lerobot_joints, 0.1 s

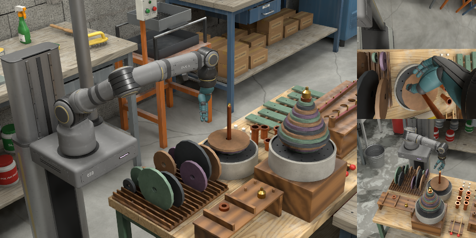R joints -9 57 77 74 -56 91 -53, 375 329 187, 41 -49 -77, -52 57 -64, 30, tips 13 18 105, 18 61 105, 3 61 105. Torso joints 579. Base. Camera 1501 -949 1089, -62 63 -47, 73 68 -4
{"j1.pos": -8.7, "j2.pos": 56.7, "j3.pos": 77.5, "j4.pos": 74.3, "j5.pos": -56.1, "j6.pos": 90.7, "j7.pos": -52.6, "grip.pos": 38, "thumb_x.pos": 12.5, "thumb_y.pos": 18.0, "thumb_z.pos": 104.8, "index_x.pos": 17.6, "index_y.pos": 61.1, "index_z.pos": 105.0, "middle_x.pos": 3.1, "middle_y.pos": 60.9, "middle_z.pos": 105.1, "t1.pos": 579.2, "forward.pos": 0.0, "left.pos": 0.0, "turn_left.pos": 0.0}

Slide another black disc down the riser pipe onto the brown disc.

{"j1.pos": 5.9, "j2.pos": 56.5, "j3.pos": 83.5, "j4.pos": 79.4, "j5.pos": -48.3, "j6.pos": 84.0, "j7.pos": -47.6, "grip.pos": 38, "thumb_x.pos": 12.6, "thumb_y.pos": 18.0, "thumb_z.pos": 104.8, "index_x.pos": 17.4, "index_y.pos": 61.3, "index_z.pos": 105.1, "middle_x.pos": 3.0, "middle_y.pos": 60.8, "middle_z.pos": 104.5, "t1.pos": 579.2, "forward.pos": 0.1, "left.pos": -0.1, "turn_left.pos": 0.0}
